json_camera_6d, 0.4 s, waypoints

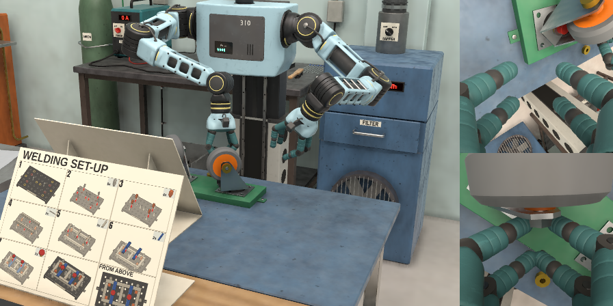R -25 13 1771, 1 99 15, -98 4 -20, 11, tips 19 -10 129, 19 17 131, -19 4 129, -19 -6 129. L 149 -14 1644, -45 67 59, -68 -69 26, 32, tips 18 24 131, 19 -24 131, -19 -24 131, -19 24 131. Base. Camera 1495, 1 -95 -33
{"right": {"position": [-0.025, 0.013, 1.771], "rotation": [0.202, 0.144, -0.969, -0.979, 0.043, -0.198], "gripper": 0.011, "thumb": [0.019, -0.010, 0.129], "index": [0.019, 0.017, 0.131], "middle": [-0.019, 0.004, 0.129], "ring": [-0.019, -0.006, 0.129]}, "left": {"position": [0.149, -0.014, 1.644], "rotation": [-0.579, 0.288, -0.763, -0.681, -0.686, 0.257], "gripper": 0.032, "thumb": [0.018, 0.024, 0.131], "index": [0.019, -0.024, 0.131], "middle": [-0.019, -0.024, 0.131], "ring": [-0.019, 0.024, 0.131]}, "base": [0.000, 0.000, 0.000]}

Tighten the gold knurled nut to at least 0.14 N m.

{"right": {"position": [-0.007, 0.010, 1.782], "rotation": [-0.139, 0.141, -0.980, -0.989, -0.071, 0.130], "gripper": 0.000, "thumb": [0.019, 0.000, 0.125], "index": [0.019, -0.006, 0.121], "middle": [-0.019, -0.014, 0.119], "ring": [-0.019, 0.012, 0.120]}, "left": {"position": [0.152, -0.037, 1.648], "rotation": [-0.856, 0.000, -0.517, -0.465, -0.435, 0.771], "gripper": 0.032, "thumb": [0.018, 0.024, 0.132], "index": [0.019, -0.024, 0.132], "middle": [-0.019, -0.024, 0.131], "ring": [-0.019, 0.024, 0.131]}, "base": [0.000, 0.000, 0.000]}
